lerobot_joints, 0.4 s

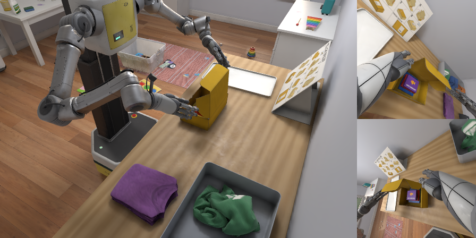R joints 22 55 -6 115 99 -69 72, 574 -229 1013, -29 92 -27, 85 11 -51, 40, tips 30 104 101, 29 155 105, 4 166 110, -19 156 105. L joints 19 49 -29 137 39 -55 127, 564 118 996, 16 -95 -26, -83 -27 49, 39, tips 30 -105 101, 29 -155 105, 4 -166 110, -19 -156 105. Torso joints 703. Base. Camera 993 -929 1633, -37 63 -68, 86 50 0
{"right_j1.pos": 22.0, "right_j2.pos": 54.9, "right_j3.pos": -6.2, "right_j4.pos": 114.7, "right_j5.pos": 99.0, "right_j6.pos": -68.8, "right_j7.pos": 71.9, "right_grip.pos": 38, "right_thumb_x.pos": 30.4, "right_thumb_y.pos": 104.4, "right_thumb_z.pos": 101.4, "right_index_x.pos": 29.1, "right_index_y.pos": 154.7, "right_index_z.pos": 104.7, "right_middle_x.pos": 4.4, "right_middle_y.pos": 165.7, "right_middle_z.pos": 110.5, "right_ring_x.pos": -18.9, "right_ring_y.pos": 156.3, "right_ring_z.pos": 104.9, "left_j1.pos": 18.7, "left_j2.pos": 49.4, "left_j3.pos": -28.5, "left_j4.pos": 136.6, "left_j5.pos": 39.2, "left_j6.pos": -55.5, "left_j7.pos": 126.5, "left_grip.pos": 38, "left_thumb_x.pos": 30.5, "left_thumb_y.pos": -104.7, "left_thumb_z.pos": 101.0, "left_index_x.pos": 28.9, "left_index_y.pos": -155.0, "left_index_z.pos": 104.5, "left_middle_x.pos": 4.5, "left_middle_y.pos": -165.6, "left_middle_z.pos": 110.4, "left_ring_x.pos": -19.4, "left_ring_y.pos": -156.2, "left_ring_z.pos": 104.7, "t1.pos": 702.6, "forward.pos": 0.0, "left.pos": 0.0, "turn_left.pos": 0.0}

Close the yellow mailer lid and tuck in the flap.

{"right_j1.pos": 24.7, "right_j2.pos": 53.4, "right_j3.pos": -12.6, "right_j4.pos": 122.0, "right_j5.pos": 83.6, "right_j6.pos": -65.8, "right_j7.pos": 94.2, "right_grip.pos": 38, "right_thumb_x.pos": 30.6, "right_thumb_y.pos": 104.6, "right_thumb_z.pos": 101.5, "right_index_x.pos": 29.1, "right_index_y.pos": 154.7, "right_index_z.pos": 104.6, "right_middle_x.pos": 4.4, "right_middle_y.pos": 165.7, "right_middle_z.pos": 110.4, "right_ring_x.pos": -18.5, "right_ring_y.pos": 156.4, "right_ring_z.pos": 104.7, "left_j1.pos": 25.7, "left_j2.pos": 50.6, "left_j3.pos": -29.2, "left_j4.pos": 134.1, "left_j5.pos": 46.9, "left_j6.pos": -60.8, "left_j7.pos": 129.2, "left_grip.pos": 38, "left_thumb_x.pos": 30.4, "left_thumb_y.pos": -104.5, "left_thumb_z.pos": 101.6, "left_index_x.pos": 28.8, "left_index_y.pos": -155.1, "left_index_z.pos": 104.5, "left_middle_x.pos": 4.6, "left_middle_y.pos": -164.9, "left_middle_z.pos": 111.0, "left_ring_x.pos": -19.4, "left_ring_y.pos": -156.1, "left_ring_z.pos": 105.4, "t1.pos": 702.1, "forward.pos": 0.1, "left.pos": 0.1, "turn_left.pos": 0.0}
